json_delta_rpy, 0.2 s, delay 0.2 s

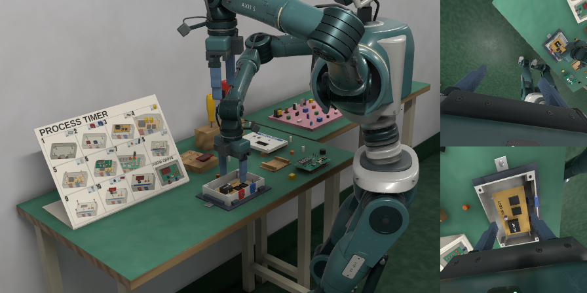R 391 35 63, 0 0 -100, -87 49 0, 71. L 322 345 438, 0 0 -100, 0 -100 0, 110. Base. Camera -17 1566 818, 26 -89 -38, -96 -26 -4

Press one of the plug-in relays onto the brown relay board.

{"right": {"position": {"x": -5.5, "y": -4.7, "z": 7.6}, "rotation": {"roll": 0.0, "pitch": 0.0, "yaw": -14.5}, "grip": 0.32}}
